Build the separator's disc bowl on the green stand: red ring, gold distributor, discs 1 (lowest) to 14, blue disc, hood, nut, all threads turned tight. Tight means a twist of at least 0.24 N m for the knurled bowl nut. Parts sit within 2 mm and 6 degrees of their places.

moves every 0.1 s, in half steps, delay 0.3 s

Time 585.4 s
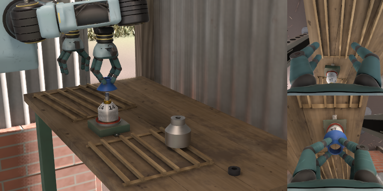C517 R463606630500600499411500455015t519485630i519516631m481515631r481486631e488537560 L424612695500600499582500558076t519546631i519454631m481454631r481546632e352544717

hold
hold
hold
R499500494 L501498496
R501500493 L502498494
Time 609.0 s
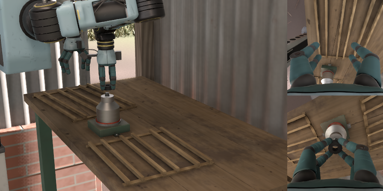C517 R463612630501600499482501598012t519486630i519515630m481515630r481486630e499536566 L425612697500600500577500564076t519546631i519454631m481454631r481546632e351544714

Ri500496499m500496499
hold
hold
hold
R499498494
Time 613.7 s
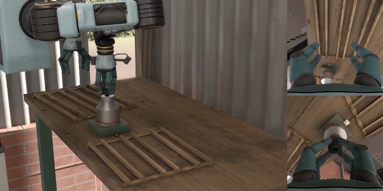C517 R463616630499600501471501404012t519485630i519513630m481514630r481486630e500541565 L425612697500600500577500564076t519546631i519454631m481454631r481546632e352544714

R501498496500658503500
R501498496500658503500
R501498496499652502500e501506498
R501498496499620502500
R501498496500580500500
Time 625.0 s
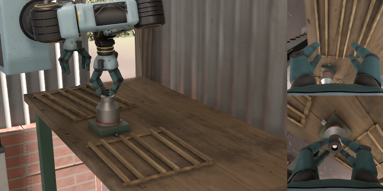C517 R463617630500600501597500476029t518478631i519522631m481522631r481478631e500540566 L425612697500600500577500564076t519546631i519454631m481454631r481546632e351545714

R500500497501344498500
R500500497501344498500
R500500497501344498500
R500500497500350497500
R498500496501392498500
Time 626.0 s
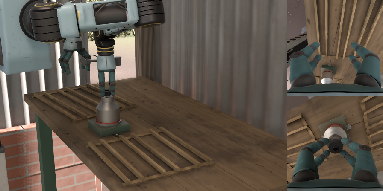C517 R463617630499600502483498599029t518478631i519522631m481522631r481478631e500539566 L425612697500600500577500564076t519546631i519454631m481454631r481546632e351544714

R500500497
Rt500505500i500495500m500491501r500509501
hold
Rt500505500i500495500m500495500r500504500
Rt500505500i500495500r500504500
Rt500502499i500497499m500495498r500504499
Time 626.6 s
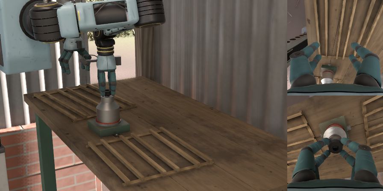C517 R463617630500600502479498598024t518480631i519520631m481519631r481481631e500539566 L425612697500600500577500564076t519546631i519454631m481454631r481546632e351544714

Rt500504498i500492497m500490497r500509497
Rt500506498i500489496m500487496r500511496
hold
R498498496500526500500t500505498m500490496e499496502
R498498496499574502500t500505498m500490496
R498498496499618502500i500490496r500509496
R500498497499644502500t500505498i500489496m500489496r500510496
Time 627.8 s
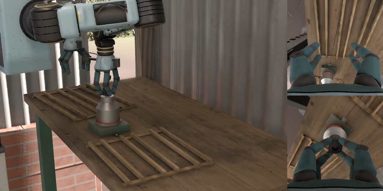C517 R463617630500600501551499586015t519485630i519516631m481513631r481487631e500539566 L425612697500600500577500564076t519546631i519454631m481454631r481546632e351545714

R500498497499658502500e500504500
R500498497499658502500
R500498497502660501500
R500498497502660501500
R500498497500660503500e500500500
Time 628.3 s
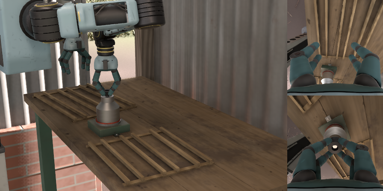C517 R463617630499600501600501493014t519485630i519515630m481512630r481487631e500540566 L425612697500600500577500564076t519546631i519454631m481454631r481546632e351544714

R500498497499660502500
R503498497499660502500
R503498497499660502500
R503498497500660503500
R503498497500660503500
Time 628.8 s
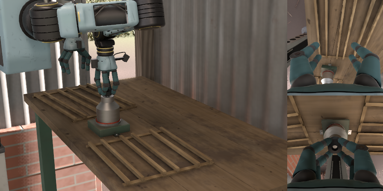C517 R463617630499600502538502407014t519485630i519515630m481512630r481487631e500541565 L425612697500600500577500564076t519546631i519454631m481454631r481546632e351544714

R501498496500658503500e501504498 Le502502501
R501498496499658502500
R501498496499660502500
R502498494499660502500
R502498494500660503500e503508497
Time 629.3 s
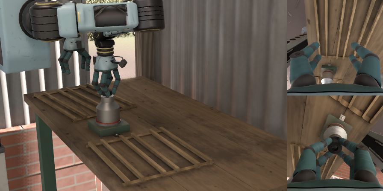C517 R463617630499600502434501425013t519486630i519515630m481512631r481487631e500543565 L425612697500600500577500564076t519546631i519454631m481454631r481546632e352544714

R502498494500638503500
R499498494500602503500
R499498494500562500500
hold
R499498494500512500500
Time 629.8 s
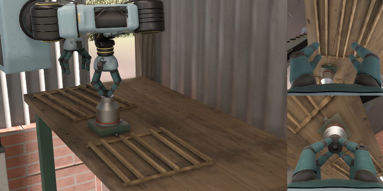C517 R463617630500600502403499524013t519486630i519515630m481512631r481488630e500544565 L425612697500600500577500564076t519546631i519454631m481454631r481546632e351544714

hold
hold
hold
R500500497
hold
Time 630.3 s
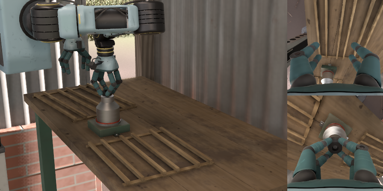C517 R463617630500600502413499550013t519486630i519515630m481512631r481488630e500545565 L425612697500600500577500564076t519546631i519454631m481454631r481546632e351544714

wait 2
Rt499505498i501488495m501488494r501513494
Ri501488495m501488494r501513494
Ri501488495m501488495r501513494
Ri501488495m501488495r501513494
Rt499504499i501491497m501491497r501509496
R499498494500496500500t500501500i500497499m500497499r500503499
R499498494500490500500t500499500i500501500m500501500r500499500
R499498494500478500500t500497500i500503500m500503500r500497500
R499498494501458498500t500495500i500504500m500504500r500496500
R499498494501420498500t500496500
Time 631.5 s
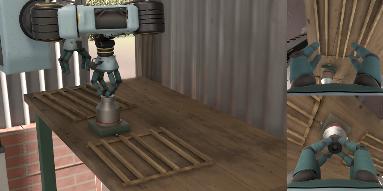C517 R463617630500600502413499549014t519485630i519516630m481513631r481487630e500545565 L425612697500600500577500564076t519546631i519454631m481454631r481546632e351544714

R498498496501384498500
R498498496500358497500t500501500m500502500
R498498496500348497500
R498500496500344497500m500502499e499488504
R498500496501342498500m500501499
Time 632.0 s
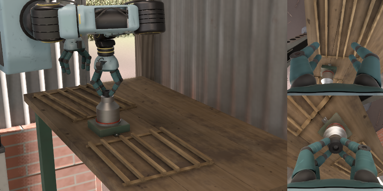C517 R463617630499600502401499513024t519480630i519520631m481517631r481483631e500545564 L425612697500600500577500564076t519546631i519454631m481454631r481546632e351544714

R500500497501342498500
R500498497503342497500m500499500
R500498497503344497500i500499500
R498498496503344497500e500486500
R498500496500342497500
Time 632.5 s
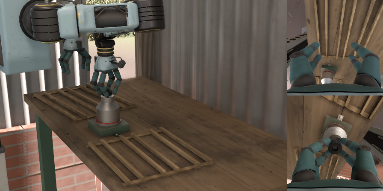C517 R463617630499600501442501419023t519482630i519521631m481519630r481482631e500543565 L425612697500600500577500564076t519546631i519454631m481454631r481546632e351544714

R500500497500342497500
R500500497500342497500
R500498497501344498500
R500498497501344498500t500499500i500501500m500503500r500498500
R500498497501344498500
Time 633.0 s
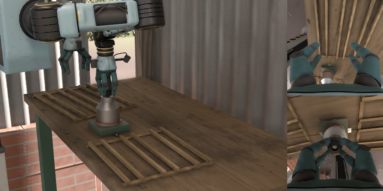C517 R463617630500600501546501411022t519482630i519520631m481518630r481482631e500541566 L425612697500600500577500564076t519546631i519454631m481454631r481546632e351544714

R500498497501342498500
R500500497501342498500t500498501i500501500m500502501r500498500e499492502
R500500497501342498500
R500500497501344498500i500501500
R500498497501344498500t500499500r500499500
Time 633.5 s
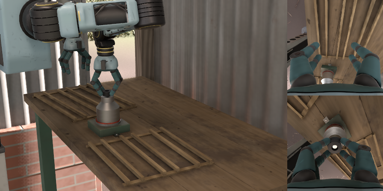C517 R463617630500600501600500500023t519481630i519520631m481520630r481480631e500540566 L425612697500600500577500564076t519546631i519454631m481454631r481546632e351544714

R500498497501344498500t500499500
R500498497501342496500e500490500
R500500497501354496500
R498500496500396497500
R498500496500442500500
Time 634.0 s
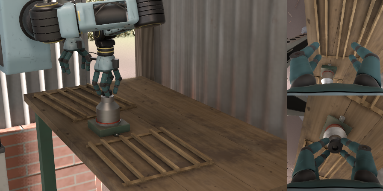C517 R463617630499600502545499589026t519479631i519521631m481522631r481479631e500539566 L425612697500600500577500564076t519546631i519454631m481454631r481546632e351544714

hold
hold
hold
hold
Rm500499500r500501500
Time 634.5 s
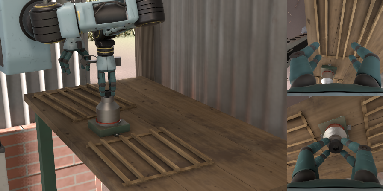C517 R463617630500600502480498598027t519479631i519521631m481522631r481478631e500538566 L425612697500600500577500564076t519546631i519454631m481454631r481546632e351545714

Rt500504500i500496500m500495500r500505500
hold
Rt500504500i500496500m500495500r500504500
Rt500504500i500496500m500495500r500505500
Rt500504500i500501500
Rt499500500i500498500m500497499r500501500
Rt500503499i500493498m500492497r500506498
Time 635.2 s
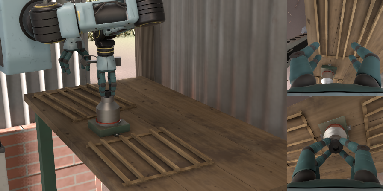C517 R463617630500600502479498598020t519482631i519518631m481518631r481483631e500538566 L425612697500600500577500564076t519546631i519454631m481454631r481546632e351545714

Rt500506497i500487495m500487494r500511495
Ri500489496
R500498497t500506498i500489496m500487495r500511496
R500498497500532500500t500506498i500488496m500487495r500511496
R500498497500580500500
R500498497499622502500
R500498497500646503500r500511495
R500498497500654503500i500489496
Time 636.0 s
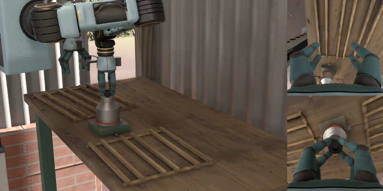C517 R463617630499600502483498598013t519486630i519515630m481514630r481487630e500539566 L425612697500600500577500564076t519546631i519454631m481454631r481546632e351545714

R500498497500658503500e500500500
R500498497499658502500
R500498497499660502500
R500498497499660502500
R500498497502660501500
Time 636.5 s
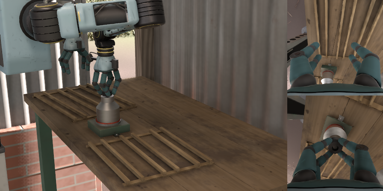C517 R463617630499600502570499572013t519486630i519515630m481514630r481487630e500540566 L425612697500600500577500564076t519546631i519454631m481454631r481546632e351545714

R501498496502660501500
R501498496500660503500e501502496
R500498497500658503500i500490496m500489496
R500498497499658502500
R500498497499660502500
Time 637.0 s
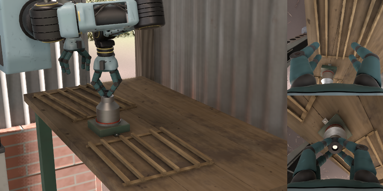C517 R463618630500600502595501469013t519486630i519514630m481513630r481486630e500541566 L425612697500600500577500564076t519546631i519454631m481454631r481546632e351544714

R501498496499660502500
R501498496500660503500
R501498496500660503500e501504496
R501498496500660503500
R501498496500660503500
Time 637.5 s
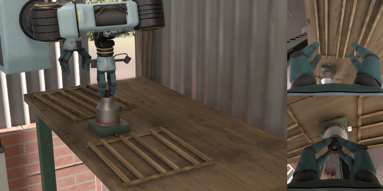C517 R463618630500600501514502401012t519485630i519514630m481513630r481486630e500542565 L425612697500600500577500564076t519546631i519454631m481454631r481546632e351544714

R501498496499658502500
R501498496499658502500
R501498496500660503500
R501498496500660503500e500506497
R501498496500636503500
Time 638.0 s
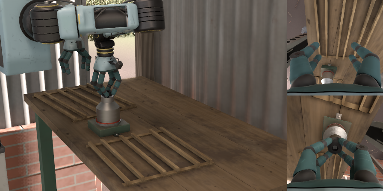C517 R463618630500600502418501443012t519486630i519514630m481514631r481486630e500544565 L425612697500600500577500564076t519546631i519454631m481454631r481546632e351545714

R501498496500598503500
R499498494500558500500
R499498494500528500500
R499498494500512500500
hold
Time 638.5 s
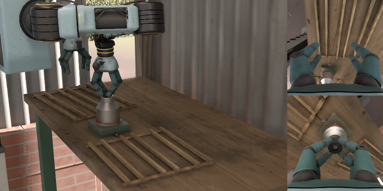C517 R463618630500600502408499538012t519486630i519515630m481514631r481487630e500545565 L425612697500600500577500564076t519546631i519454631m481454631r481546632e351544714

hold
hold
R499498494500496500500t500504498i500493497m500491496r500508496
R499498494500490500500t500501499i500498499m500497499r500502499
R499498494500478500500t500499500i500501500m500501500r500499500
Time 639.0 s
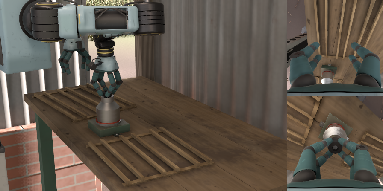C517 R463618630500600502413499550012t519486630i519515630m481514631r481487630e500546564 L425612697500600500577500564076t519546631i519454631m481454631r481546632e351544714

R498498496500458500500t500496500i500503500m500503500r500497500
R498498496501422498500t500495501i500504500m500505500r500495500
R498498496501386498500t500496500
R498500496501360498500t500498500
R500500497500348497500i500500499e501488506
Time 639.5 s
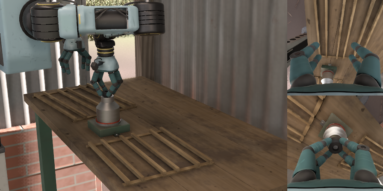C517 R463618630500600502407499537018t519484630i519518631m481517631r481484630e500545564 L425612697500600500577500564076t519546631i519454631m481454631r481546632e351544714

R500500497500344497500t500498501i500501500m500502500r500498500
R500498497501344496500r500498501
R500498497501342498500
R500498497501342498500t499499501i500501501r500498501
R500500497501342498500t499499500r500499500
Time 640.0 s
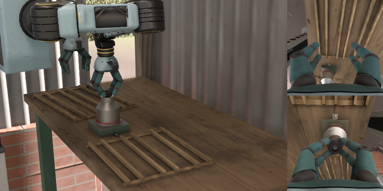C517 R463618630500600501417500444024t519480630i519520630m481521631r481480630e500544565 L425612697500600500577500564076t519546631i519454631m481454631r481546632e351544714

R498500496501344498500e498486506
R497500497503344497500
R498498499503342497500
R500498497503342497500
R500498497500342497500
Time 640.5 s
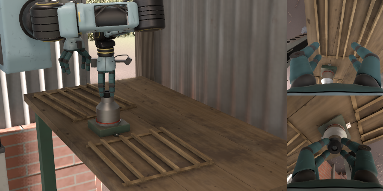C517 R463618630499600501512501401027t518479631i519522631m481522631r481478631e500542565 L425612697500600500577500564076t519546631i519454631m481454631r481546632e351544714

R500500497500344497500
R500500497501344498500
R500500497501344498500
R500498497501342498500
R500498497501342498500
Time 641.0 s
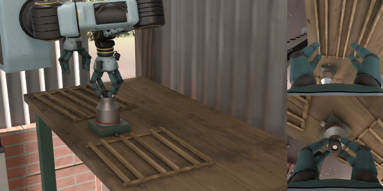C517 R463618630500600501594501466027t518478631i519522631m481522631r481478631e500540566 L425612697500600500577500564076t519546631i519454631m481454631r481546632e351543714

R500498497501342498500
R500500497501342498500
R500500497503342497500e497490503
R500500497503344497500
R498498496500352497500
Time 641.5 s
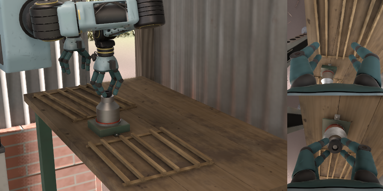C517 R463618630499600502573499568027t518478631i519522631m481522631r481478631e500540566 L425612697500600500577500564076t519546631i519454631m481454631r481546632e351543714

R498498496500392497500
hold
R500500497500474500500
hold
hold
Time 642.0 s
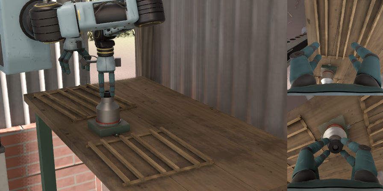C517 R463618630500600502486498599027t518478631i519522631m481522631r481478631e500539566 L425612697500600500577500564076t519546631i519454631m481454631r481546632e351544714

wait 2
Rt500504500i500495500m500495500r500505500
hold
Rt500504500i500495500m500495500
Rt500504500i500499500m500495500r500505500
Rt500504500
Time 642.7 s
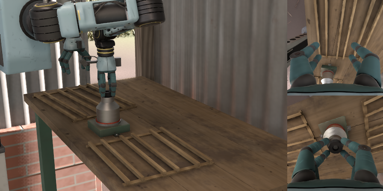C517 R463618630500600501479498598025t518479631i519521631m481521631r481479631e500539566 L425612697500600500577500564076t519546631i519454631m481454631r481546632e351544714

Rt500502499i500495498m500496498r500503499
Rt500505498i500487496m500490496r500509497
Rt500509496i500482493m500484493r500514494
R500498497500526500500
R500498497500574500500t500509497i500483493m500485494r500514494
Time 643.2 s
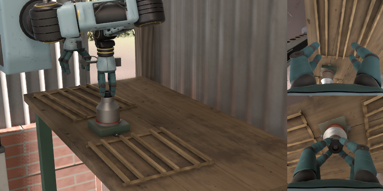C517 R463618630500600502479498598017t518484631i519518631m481516631r481485631e500539566 L425612697500600500577500564076t519546631i519454631m481454631r481546632e351544714

R498498496500618500500t500509497r500514494
R498498496500644503500t500509496i500482492m500484493r500515493
R500498497500654503500t500511496i500480491m500483492r500517492e500502500
R501498496500658503500t500511495i500479490m500482491r500518491
R500498497500658503500
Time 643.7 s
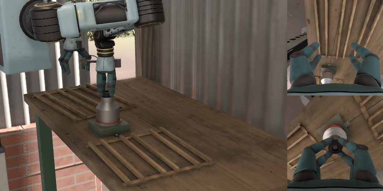C517 R463618630500600501520499598013t519486630i519515631m481513630r481487630e500539566 L425612697500600500577500564076t519546631i519454631m481454631r481546632e351544714

R498498496500660503500r500518491
R498498496500660503500
R500498497499660502500e501502498
R500498497499660502500
R500498497499660502500
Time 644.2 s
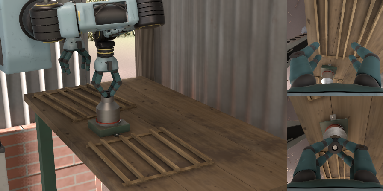C517 R463618630499600502596500526011t519487629i519514630m481512630r481487630e500540566 L425612697500600500577500564076t519546631i519454631m481454631r481546632e351544714

R500498497500660503500
R500498497500660503500
R500498497500640503500e500500500
R500498497500608500500
R500498497500578500500
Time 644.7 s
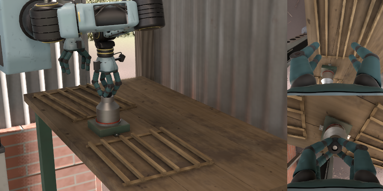C517 R463618630499600502566501425011t519487629i519514630m481512630r481487630e500542566 L425612697500600500577500564076t519546631i519454631m481454631r481546632e351544714

R501498496500560500500
R501498496499554502500
R501498496499552502500t499509497i501483493m501486494r501517492
R501496496502550501500t499510496i501481492m501484493r501519491
R501496496502550501500i501481492m501483493r501519491
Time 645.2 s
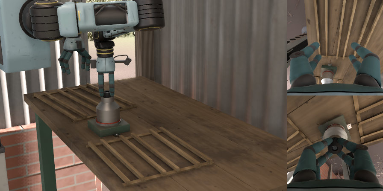C517 R463618630500600502504502400011t519487629i519513630m481512630r481487630e500542566 L425612697500600500577500564076t519546631i519454631m481454631r481546632e352543714

R501498496502550501500i501481491m501483492r501519490
R501498496500550500500i501481491m501483492r501519491
R503498497500550500500
R503498497500550500500
R503498497502550501500
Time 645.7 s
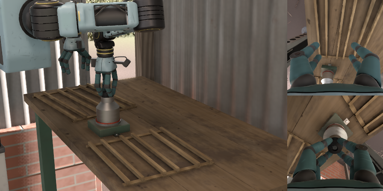C517 R463618630500600502469502405011t519487630i519513630m481512630r481487630e500543565 L425612697500600500577500564076t519546631i519454631m481454631r481546632e352543714

R501498496502550501500i501482492m501483492r501519491
R501498496502548501500
R501498496499548502500
R501498496499550502500e502498501
R501498496500550500500i501482492m501483492r501519491
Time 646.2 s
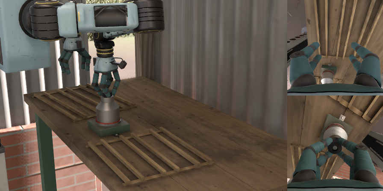C517 R463618630500600502438501421010t519487630i519513630m481512630r481487630e500544565 L425612697500600500577500564076t519546631i519454631m481454631r481546632e352543714

R501496496502550501500i501482492m501483492r501519491
R501496496502550501500i501482492m501483492r501519491
R501498496502550501500i501482492m501483492r501519491
R501498496500550500500i501482491m501483491r501519490
R501498496500546500500i501482491m501483491r501518490
